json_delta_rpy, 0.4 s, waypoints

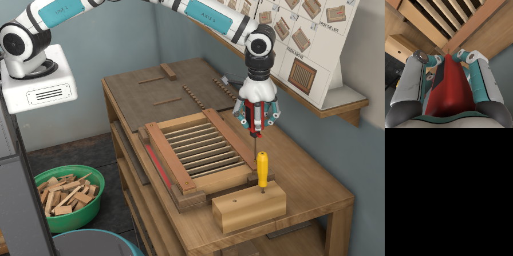R 618 -378 206, -3 6 -100, 98 -18 -4, 39, tips 0 -29 145, 27 -13 146, 22 18 145, -3 25 143, -23 -1 143. Base. Camera 82 -1422 882, 27 82 -50, 93 -35 -8

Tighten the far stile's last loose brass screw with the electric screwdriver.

{"arm": {"position": {"x": -0.8, "y": 0.9, "z": -10.7}, "rotation": {"roll": 0.1, "pitch": 0.1, "yaw": 0.0}, "grip": 0.15, "thumb": {"thumb_x": 0.0, "thumb_y": 28.7, "thumb_z": -16.0}, "index": {"index_x": -41.1, "index_y": 13.0, "index_z": -29.9}, "middle": {"middle_x": -23.4, "middle_y": -28.1, "middle_z": -23.8}, "ring": {"ring_x": 12.0, "ring_y": -31.0, "ring_z": -21.0}, "little": {"little_x": 31.9, "little_y": 6.1, "little_z": -22.9}}, "base": {"forward": -0.2, "left": 0.5, "turn_left": 0.0}}
